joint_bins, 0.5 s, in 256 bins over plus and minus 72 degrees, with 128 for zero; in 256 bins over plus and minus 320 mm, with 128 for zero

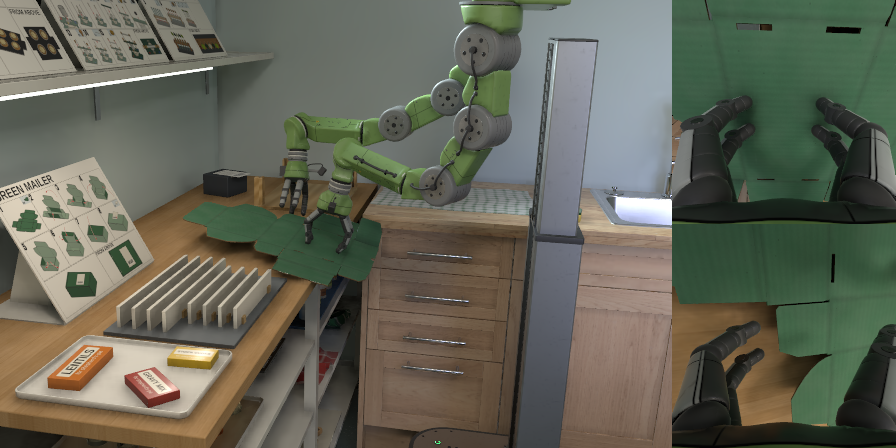R joints 7 33 15 42 156 115 43, 619 -198 933, -3 26 -97, -4 96 26, 121, tips 18 -33 147, 18 103 129, -18 104 128, -18 -33 147. L joints -30 0 19 83 137 111 -5, 482 5 903, 23 1 -97, 97 4 23, 70, tips 18 43 146, 18 -43 146, -18 -43 146, -18 43 146. Torso joints 848. Base. Camera 81 1855 1477, 19 -95 -27, -98 -20 2

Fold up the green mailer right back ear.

120 130 122 126 134 117 139 244 128 128 128 128 128 128 128 128 128 128 128 128 130 132 128 123 129 133 124 141 128 128 128 128 128 128 128 128 128 128 128 128 128 128 128 128
